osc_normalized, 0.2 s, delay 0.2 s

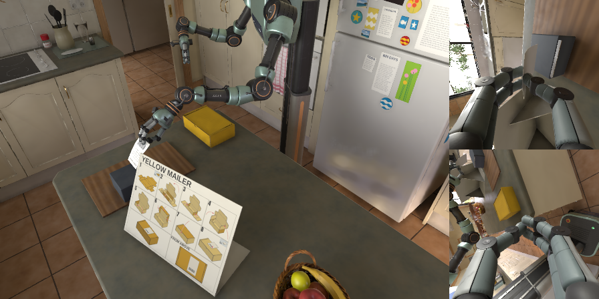R 499 -168 202, 0 79 -62, 0 -62 -79, 0, tips 0 -4 145, 12 4 147, -12 4 147. L 688 569 207, 73 43 -53, -46 -27 -85, 0, tips 0 5 143, 12 -6 146, -12 -7 146. Base. Camera 477 1588 942, -7 -78 -63, -99 13 -4

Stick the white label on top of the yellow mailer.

[0.000, 0.000, 0.000, 0.000, 0.000, 0.000, 1.00, 0.000, 0.008, 0.003, 0.000, 0.000, 0.000, 0.000, 0.000, 0.000, 0.001, -0.002, -0.003, 0.000, 0.000, 0.000, 1.00, 0.000, 0.000, 0.000, 0.000, 0.000, 0.000, 0.000, 0.000, 0.000, 0.000, 0.000, 0.000]
